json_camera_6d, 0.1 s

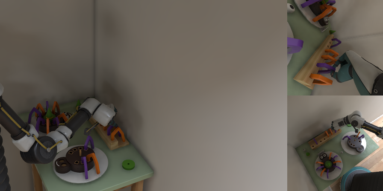R -136 125 1738, 43 49 76, -50 -57 65, 2, tips 14 34 124, 16 57 126, 6 45 63, -10 43 55, -22 41 51. Base. Camera 1156, 7 -84 -54
{"arm": {"position": [-0.136, 0.125, 1.738], "rotation": [-0.748, 0.663, 0.001, -0.503, -0.568, 0.651], "gripper": 0.002, "thumb": [0.014, 0.034, 0.124], "index": [0.016, 0.057, 0.126], "middle": [0.006, 0.045, 0.063], "ring": [-0.010, 0.043, 0.055], "little": [-0.022, 0.041, 0.051]}, "base": [0.000, 0.000, 0.000]}

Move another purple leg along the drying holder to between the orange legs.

{"arm": {"position": [-0.135, 0.119, 1.734], "rotation": [-0.748, 0.663, 0.001, -0.503, -0.568, 0.651], "gripper": 0.013, "thumb": [0.014, 0.024, 0.124], "index": [0.015, 0.069, 0.125], "middle": [0.006, 0.045, 0.065], "ring": [-0.010, 0.042, 0.057], "little": [-0.022, 0.040, 0.052]}, "base": [0.000, 0.000, 0.000]}
